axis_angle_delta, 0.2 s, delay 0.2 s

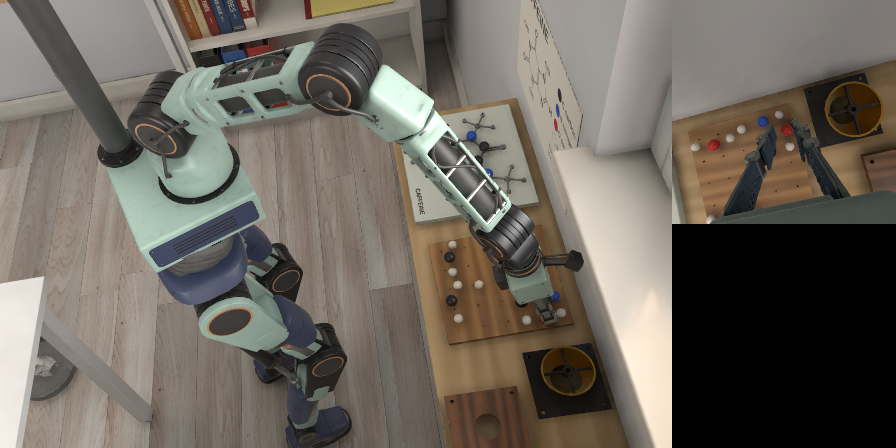R 468 -442 67, 27 -10 -96, -37 -93 0, 30. Base. Camera 30 -906 1260, 13 57 -81, 88 -44 -16

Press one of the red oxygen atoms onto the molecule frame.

position: 0.0 -0.2 -0.4; rotation: -0.90 -0.37 -0.25 0.3
base: 0.0 0.0 0.0
